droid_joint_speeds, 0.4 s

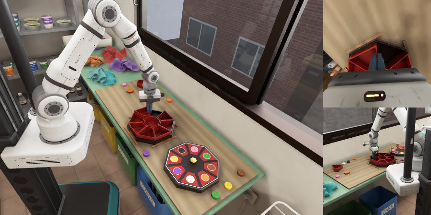R joints -28 34 119 -1 28 -66, 464 216 885, 0 -1 -100, 100 8 0, 2. Torso joints 538. Base. Camera 397 -691 1601, 12 79 -61, 99 -10 6

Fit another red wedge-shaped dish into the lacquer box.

[0.00, 0.05, 0.00, 0.00, -0.05, 0.00, 1.00, 0.000, 0.000, 0.000, 0.000]
